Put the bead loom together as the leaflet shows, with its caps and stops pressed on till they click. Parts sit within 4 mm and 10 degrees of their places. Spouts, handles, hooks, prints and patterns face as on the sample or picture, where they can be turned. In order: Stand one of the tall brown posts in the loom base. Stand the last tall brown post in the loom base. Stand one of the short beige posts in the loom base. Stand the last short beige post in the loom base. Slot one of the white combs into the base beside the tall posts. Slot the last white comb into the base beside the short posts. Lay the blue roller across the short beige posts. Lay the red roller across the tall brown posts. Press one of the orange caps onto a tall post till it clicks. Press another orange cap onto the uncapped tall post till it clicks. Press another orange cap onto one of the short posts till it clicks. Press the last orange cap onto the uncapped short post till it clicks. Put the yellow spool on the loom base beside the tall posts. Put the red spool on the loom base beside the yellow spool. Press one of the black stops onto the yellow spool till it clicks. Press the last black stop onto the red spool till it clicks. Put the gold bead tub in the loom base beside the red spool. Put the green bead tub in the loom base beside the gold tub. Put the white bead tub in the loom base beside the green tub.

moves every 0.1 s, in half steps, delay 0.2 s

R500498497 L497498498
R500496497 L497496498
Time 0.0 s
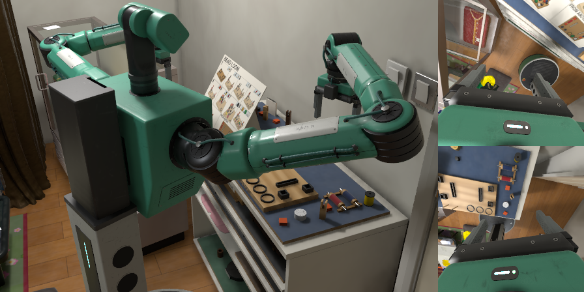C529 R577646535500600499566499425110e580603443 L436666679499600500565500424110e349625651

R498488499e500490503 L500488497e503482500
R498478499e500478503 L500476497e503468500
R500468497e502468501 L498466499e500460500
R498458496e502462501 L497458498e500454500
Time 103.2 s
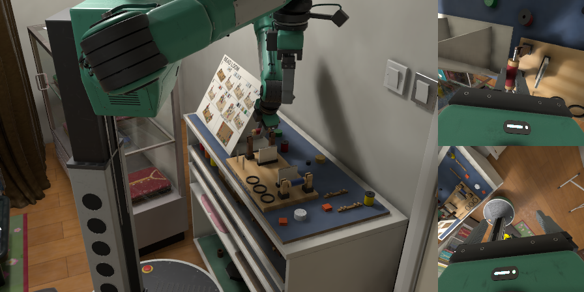C529 R532592467499600499486499401110e464550405 L532696622486590541531543415021e534596678

L500506502e507496493
L500508500e505502494
L498510500
L498510502
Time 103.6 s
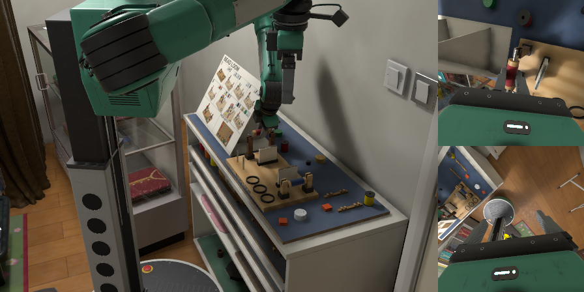C529 R532592467499600499486499401110e464550405 L533698622487590541530543415021e534596677

L498508502
L498508500
L498508500
L498510500
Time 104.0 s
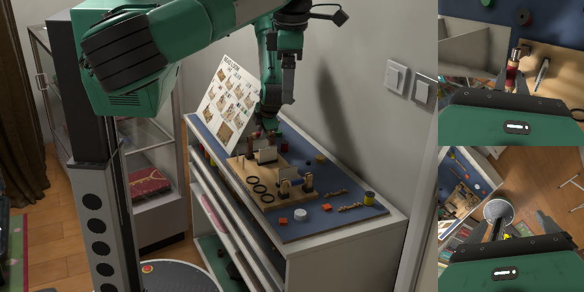C529 R532592467499600499486499401110e464550405 L533700622487590541530543415021e535597676

L498510502
L498508502
L498508500
L498508500
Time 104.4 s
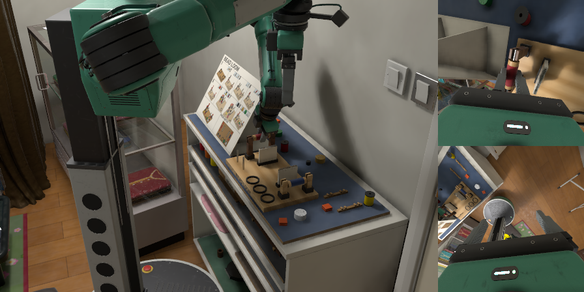C529 R532592467499600499486499401110e464550405 L533702622487590541530543415021e535599676

L498508502
L498510502
hold
L498502500
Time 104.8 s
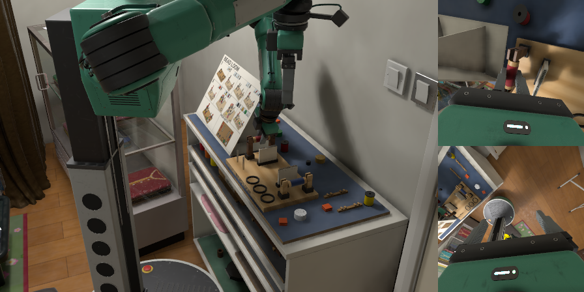C529 R532592467499600499486499401110e464550405 L533705622487590541530543415021e535600675

hold
hold
L498498502
hold
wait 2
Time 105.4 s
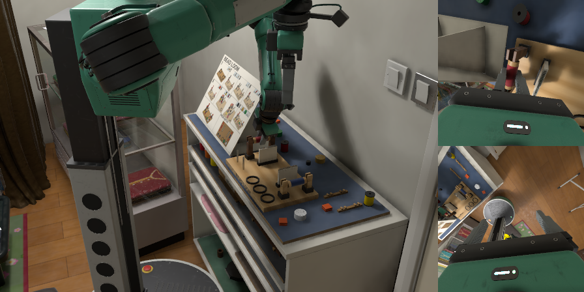C529 R532592467499600499486499401110e464550405 L533705622487590541530543415021e535600675

L498500500500500500517
hold
hold
hold
L498490502
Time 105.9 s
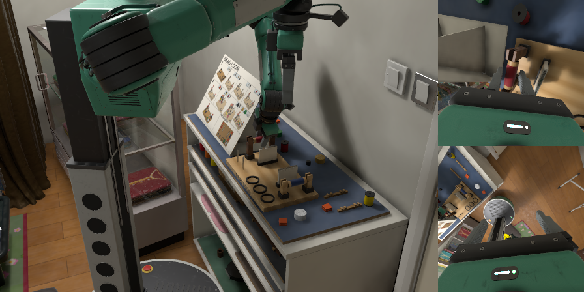C529 R532592467499600499486499401110e464550405 L533705622487590541530543415036e535601675

L498474502
L498460502
L500452500
L508450503498500500503
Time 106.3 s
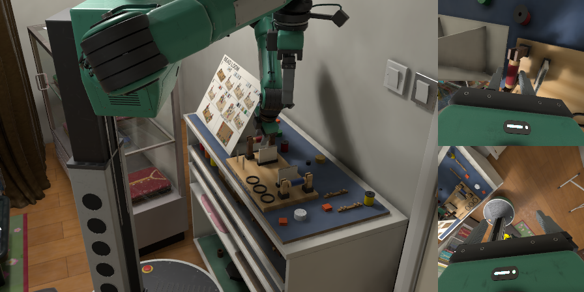C529 R532592467499600499486499401110e464550405 L533703622487590541530543415038e535599676

L525452513498498500500
L546456527496498498500e483460528
L564458541492496497500
L575464554488494497500
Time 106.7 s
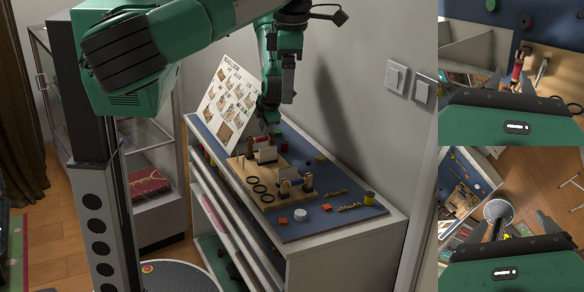C529 R532592467499600499486499401110e464550405 L535692623487591540531542415041e532593680

L574474566486494495500
L567484577487494493500
L556494588487494493500e447490547
L543504593487494491500e443492547
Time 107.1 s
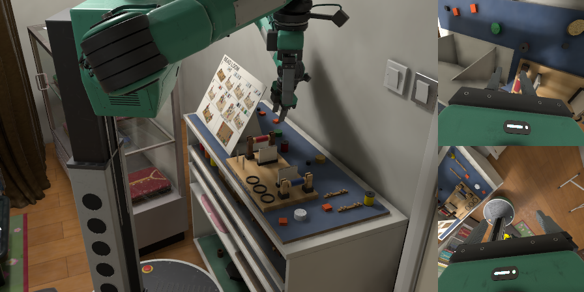C529 R532592467499600499486499401110e464550405 L551685634488594532535534413041e524587690

L530510598485494490500
L518516602487492491500
L504522603487492491500
L496528598487494493500
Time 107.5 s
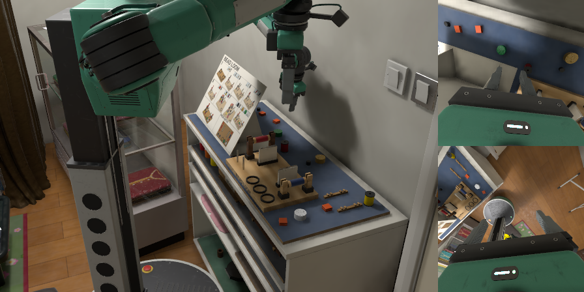C529 R532592467499600499486499401110e464550405 L562686654492598520541522411041e510585702

L489536595489492493500
L485542593491492493500
L481550589490490495500
L482558581490490495500e483506506
